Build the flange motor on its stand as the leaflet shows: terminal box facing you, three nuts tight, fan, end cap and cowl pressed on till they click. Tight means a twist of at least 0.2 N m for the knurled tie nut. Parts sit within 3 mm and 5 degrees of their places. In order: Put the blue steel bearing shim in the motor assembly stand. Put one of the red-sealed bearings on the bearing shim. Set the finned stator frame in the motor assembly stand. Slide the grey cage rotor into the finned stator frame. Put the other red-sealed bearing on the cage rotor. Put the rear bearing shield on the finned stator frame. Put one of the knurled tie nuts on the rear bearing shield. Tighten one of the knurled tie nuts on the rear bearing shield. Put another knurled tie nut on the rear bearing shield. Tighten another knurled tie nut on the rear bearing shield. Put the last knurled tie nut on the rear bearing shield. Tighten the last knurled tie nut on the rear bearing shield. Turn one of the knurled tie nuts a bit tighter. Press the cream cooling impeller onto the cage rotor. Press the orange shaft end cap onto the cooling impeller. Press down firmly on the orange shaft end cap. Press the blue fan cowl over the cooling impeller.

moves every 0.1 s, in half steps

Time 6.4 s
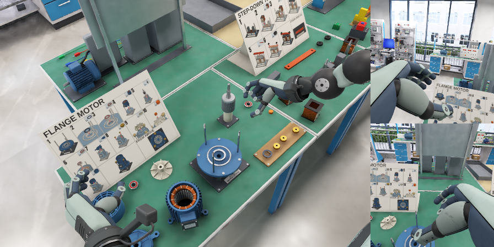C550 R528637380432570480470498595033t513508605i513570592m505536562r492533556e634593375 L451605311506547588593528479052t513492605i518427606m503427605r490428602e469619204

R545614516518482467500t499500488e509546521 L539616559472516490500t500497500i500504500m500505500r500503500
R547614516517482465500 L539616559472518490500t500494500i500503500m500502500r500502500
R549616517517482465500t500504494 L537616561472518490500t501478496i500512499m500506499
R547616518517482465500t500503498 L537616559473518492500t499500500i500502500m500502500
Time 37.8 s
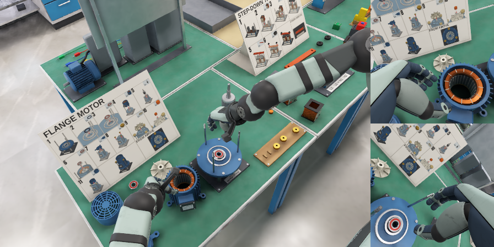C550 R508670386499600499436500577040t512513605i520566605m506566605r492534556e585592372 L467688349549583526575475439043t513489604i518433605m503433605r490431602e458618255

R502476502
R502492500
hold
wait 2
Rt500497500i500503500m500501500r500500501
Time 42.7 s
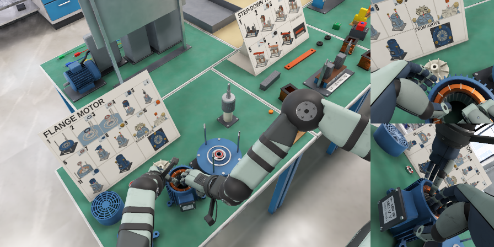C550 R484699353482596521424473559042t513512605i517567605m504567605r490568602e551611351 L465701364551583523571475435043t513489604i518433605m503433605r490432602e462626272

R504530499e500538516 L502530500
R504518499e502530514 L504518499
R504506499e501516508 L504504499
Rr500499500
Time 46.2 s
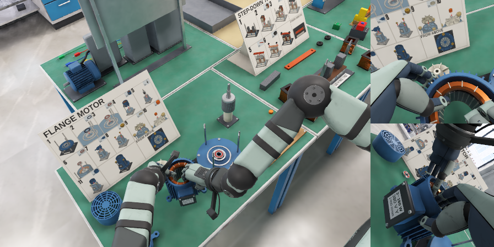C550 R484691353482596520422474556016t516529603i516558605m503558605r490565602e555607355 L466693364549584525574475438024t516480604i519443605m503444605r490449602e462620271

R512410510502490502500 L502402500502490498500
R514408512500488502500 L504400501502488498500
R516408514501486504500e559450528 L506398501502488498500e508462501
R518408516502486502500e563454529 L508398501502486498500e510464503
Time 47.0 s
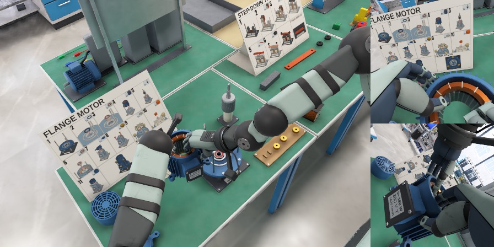C550 R491658359478596515411474537016t516529603i516558605m503558605r490565601e579587365 L470659366541584535587476457024t516481604i519444605m503444605r490449602e466604271

R548450540503484504500 L540440523502486498500e529468534
R557466546500484502500 L551456529502486498500e532476544
R564476554500486502500 L558468536502486498500e536484552
R571486557500486502500 L562476540501488496500e543488559
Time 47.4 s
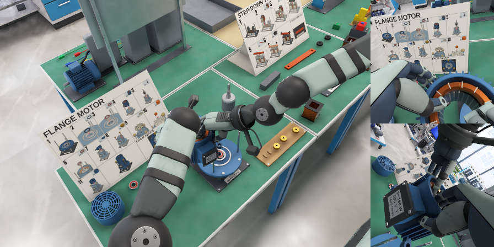C550 R501654369476596512407473526016t516529603i517558605m503558605r490565602e597587373 L480655373536585539591476467024t516481604i519444605m503444605r490449602e473598280

R571490557500486502500 L564482541503488495500e547490560
R566494553500488502500 L562484538504488497500
R559494546502490502500 L553484531504490497500
R547494536502492502500t497527486 L542486522502492498500
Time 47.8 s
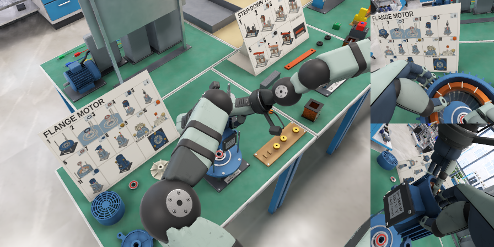C550 R513654378475596510405473519016t516529603i517558605m503558605r490565602e615593378 L491655381533585542594476475024t516481604i519444605m503444605r490449602e483597292

R536494527500494502500 L531486516504494497500
R523492519500496502500 L520484509
R514492512 L508484503503500495500
L502482498
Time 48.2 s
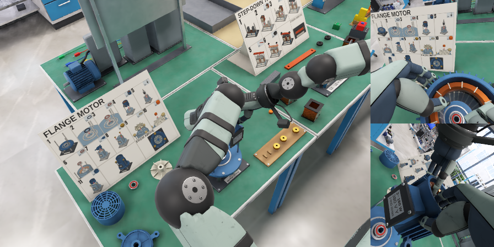C550 R518655383474596509405473515016t515529603i517558605m503558605r490565602e622595379 L496656385531585543595476478024t516481604i519444605m503444605r490449602e488597297

R504490499502500502500 L499482494
hold
hold
Rt496527486
R502490502 L497482494504500497500
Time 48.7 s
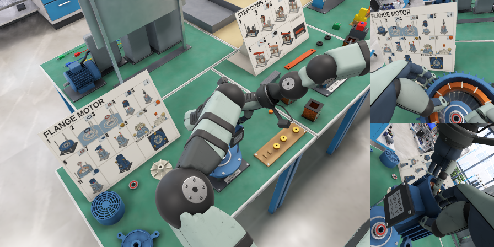C550 R518655383474596509405473515016t515529603i517558605m503558605r490565602e622596379 L496656385531585543595476478024t516481604i519444605m503444605r490449602e488597297

R502494502502498502500 L497486492504498497500
R502496502 L497488492504498497500
R502498502503498504500 L497488492504498497500
R502498502503498504500 L497488492
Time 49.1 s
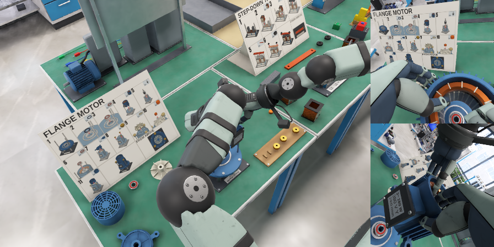C550 R518656383473596509405472513016t515529603i517558605m503558605r490565602e622597380 L496657385530585544595477481024t516481604i519444605m503444605r490449602e489597297

R502500500500498502500 L497490492504500497500t498466485i497521492r501506498
R502500500500498502500 L497492494
R502500500 L497494494
R502498500 L499496494i502518493r500504498
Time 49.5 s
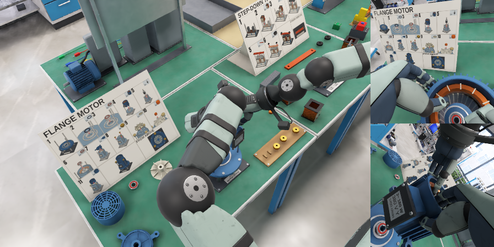C550 R518658383473596509405472511017t514528603i517558605m503558605r490565602e622598380 L496659385529584545596477482022t515480604i514445605m503445605r490450602e489598298

R502502500 L499500492
R500496498 L499490492502500498500
hold
hold
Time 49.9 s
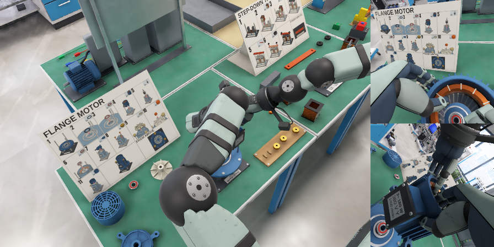C550 R518659384473596509405472511017t514528603i517558605m503558605r490565602e622598380 L496659385528585545596478482023t515480604i516445605m504445605r490450601e489598298

hold
hold
hold
R504480501 L499476494
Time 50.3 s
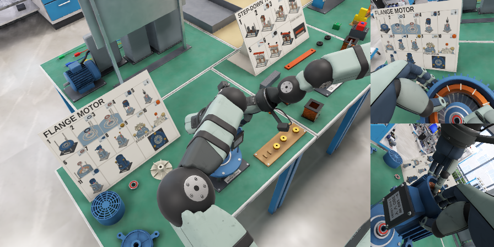C550 R518660383473596509405472511017t515528603i517558605m503557605r490565602e622599380 L496659385528585545596478482023t514480604i517445605m504445605r490450601e489598298

R502474502 L499470494
R502468500 L499464494
R504468497 L499464492503504495500
Rt496527486m500487494
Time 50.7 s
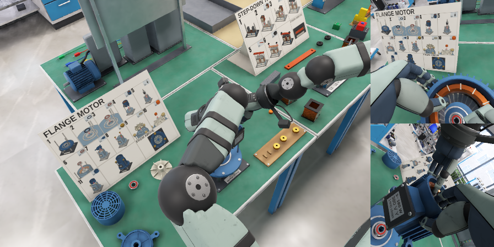C550 R518656383473596509405472511017t514528603i517558605m503558605r490565602e623597380 L496656385529585545596477482023t514480604i516445605m503445605r490450601e489596297

L497478492504502497500
R500488500
hold
hold
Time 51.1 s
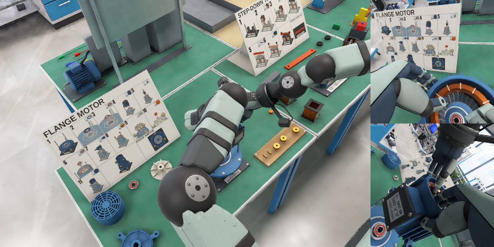C550 R518656384473596509405472511017t514528603i517557605m503557605r490565602e622597380 L496656385529585545596477482023t514480604i516444605m503445605r490450601e489596297

R502490498501502504500 L497482494502504498500
R502490498501504504500 L497484494502506500500
R502492498499506504500 L497486496502506500500
R502494498 L497486496500506500500
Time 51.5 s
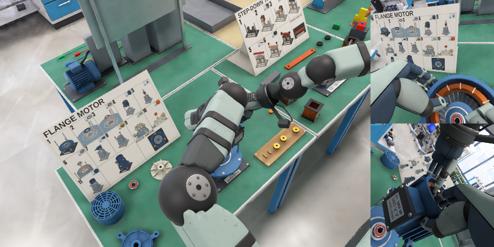C550 R518656383472596508405471513017t513528603i517557605m503557605r490565602e622597380 L496656385528585544596478480023t514480604i516444605m503445605r490450601e490596298

R502496498499504504500 L497488496500506500500
R502496500499504504500 L497488496502506500500
R502498500 L497490496
R500498498 L497492494
